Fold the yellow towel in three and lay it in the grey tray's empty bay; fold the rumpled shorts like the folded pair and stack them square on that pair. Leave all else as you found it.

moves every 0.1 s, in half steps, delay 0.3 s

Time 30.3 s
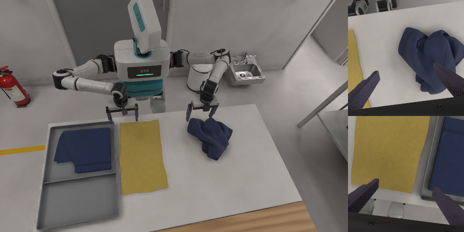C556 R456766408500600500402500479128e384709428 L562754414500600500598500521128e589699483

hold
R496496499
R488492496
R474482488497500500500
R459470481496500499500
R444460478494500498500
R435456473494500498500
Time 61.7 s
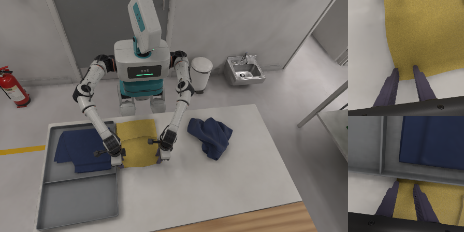C556 R456801358509600502482500598034e408721417 L507800367483598497483500598034e539726442

L500506500
hold
L500506500501500498500
R500506500
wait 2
R500506500500500500492 L500506500500500500492
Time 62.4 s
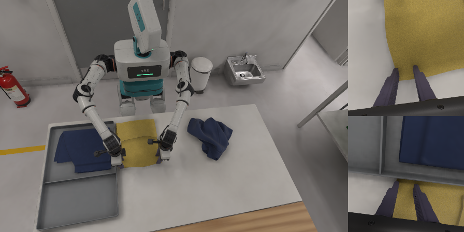C556 R456801358509600502482500598034e408721417 L507800367483599497482500598034e538727442

hold
hold
hold
hold
hold
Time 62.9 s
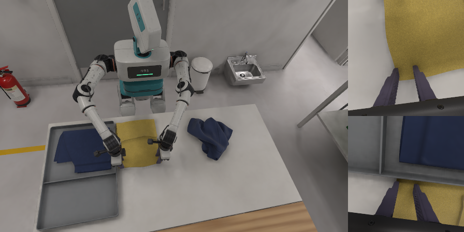C556 R456801358509600502482500598034e408721417 L507800368483599497482500598026e538726442

R500506500500500500493 L500506500500500500493
hold
hold
hold
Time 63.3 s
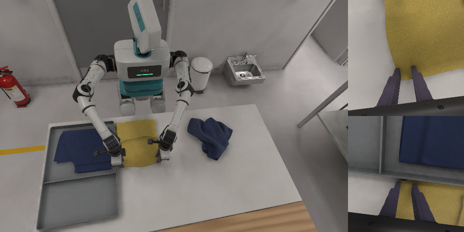C556 R457801358509600501482500598020e408721417 L507800368483599497482500598019e539726442

R500508500500500500492 L500506500500500500493
hold
R500506500
hold
R500506500500500500495 L501506498500500500495
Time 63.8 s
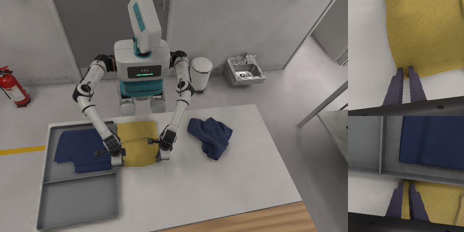C556 R457801358509600501482500598013e407721417 L507800368483599496482501598013e539726442

hold
hold
hold
R498508499502500501495 L501508498501500498495
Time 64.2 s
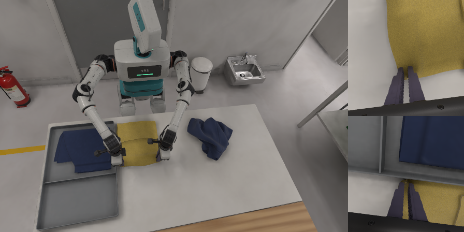C556 R457801358509600501482501598010e407721417 L507800368483598496482501598010e539726442

R498508499502500501495 L501506498501500498495
hold
R498506499500500500500 L501508498500500500500
hold
R498508499500500500490
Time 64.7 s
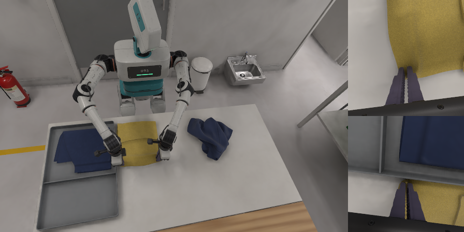C556 R457801358508600501482500598004e408721417 L507800368484599497482500598007e538726442

hold
hold
hold
hold
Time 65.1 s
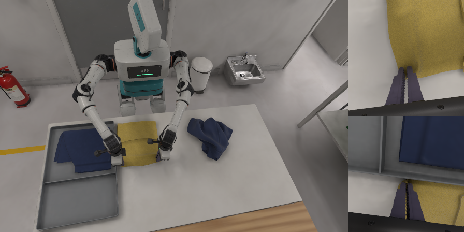C556 R457801358509600501482501598003e407721417 L507800368483599497482500598007e538726442

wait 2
R497502500 L502502501
R498494503 L500494503
R497480508 L502482507
R496466512 L502468511
R495458516 L499460517
R494458521 L499458522
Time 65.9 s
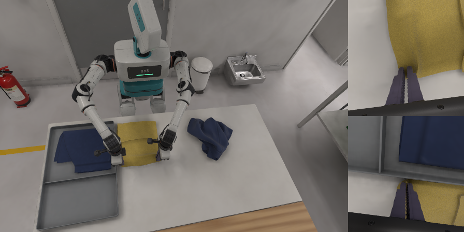C556 R456799359509600501482500598003e406720418 L507799368483599497482500598007e540724442

R495460526500498500500 L498460526500498497500
R494462531498498499500 L499462532498498493500
R492464537497498498500 L498464536498498493500
R491468541495496496500 L495466539498496493500
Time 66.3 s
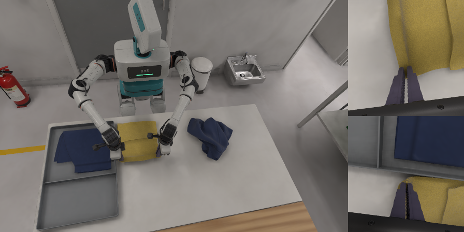C556 R456790364509600501482501598003e402714420 L506790373484599496482501598007e545716445

R491472541496496499500 L494472541496496492500
R490476543496498499500 L494476544496498492500
R492478544494498498500e461474528 L496480545495498496500e514452531
R490482546494498498500 L494480544494500498500
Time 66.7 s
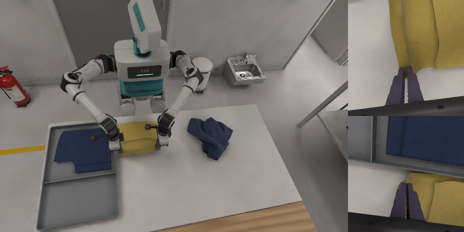C556 R454783372511599498480505598003e392708425 L505783381489599493480505598007e549704450

R491484548493500500500 L494484548494500498500
R491488548493500500500 L494488548494500498500
R489492547493500500500 L494494548494500498500
R490498546493500500500 L495498546492500497500
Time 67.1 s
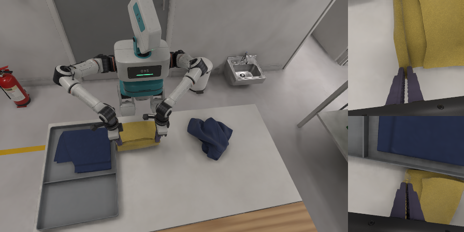C556 R453779382513599492479510597003e384703431 L503779391492599488479510597007e553694458

R490506546493500500500 L495506546492500497500
R491514548493500500500 L495512546494500498500
R490520546493500500500e472496524 L493520545494500498500
R490522546493500500500 L493522545494500498500
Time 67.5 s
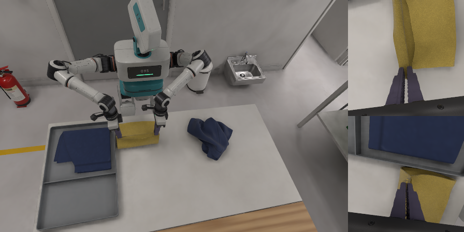C556 R451778392514598487479516596003e376702437 L502778401493598482480517596007e555687465

R490524543493500500500e472514514 L494524544494500498500e487474523
R491526541493500500500e471526508 L494526541492500497500
R491530538493500500500 L494530538492500497500
R491534536493500500500 L495534536494500498500
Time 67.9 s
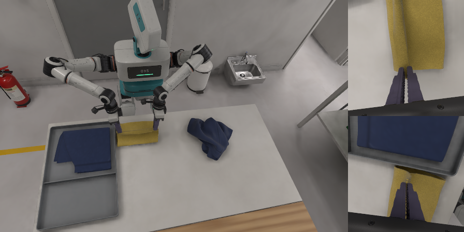C556 R449782402515597481479522595003e370703441 L500782411494597476480522595007e555682470

R491536536493500500500 L495536536494498498500e476488505
R491536536493500500500e483522502 L496536535494498498500e480494500
R494534531496500499500e485532496 L496534532496500499500e476494499
R495530524497500500500 L496532525e470494500
